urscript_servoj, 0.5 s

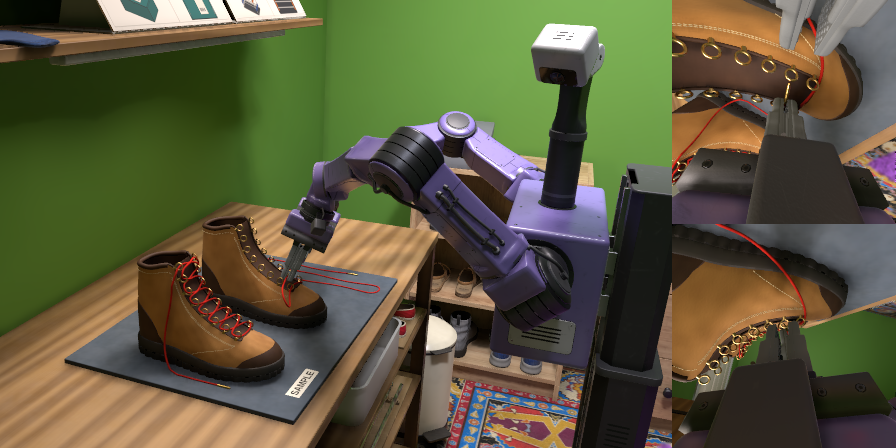R joints 119 30 54 90 2 -43 92, 558 22 122, 7 81 -58, -91 -19 -37, 12. L joints 138 16 47 98 -46 -81 10, 544 111 115, 32 24 -92, -91 -19 -37, 3. Torso joints 601. Base. Camera 58 1267 671, 30 -89 -34, -94 -33 4
servoj([2.0813, 0.5164, 0.9499, 1.5708, 0.0317, -0.7479, 1.6140]) # right
rq_move(222) # right
servoj([2.4151, 0.2748, 0.8239, 1.7143, -0.7956, -1.4096, 0.1772]) # left
rq_move(247) # left
set_torso([0.601])
set_base([0.000, 0.000, 0.0000])

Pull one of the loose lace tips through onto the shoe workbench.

servoj([2.0548, 0.4513, 0.9514, 1.5419, 0.0268, -0.7000, 1.6058]) # right
servoj([2.3956, 0.2992, 0.8423, 1.7206, -0.8320, -1.3453, 0.1534]) # left
rq_move(255) # left
set_base([0.000, 0.000, -0.0002])
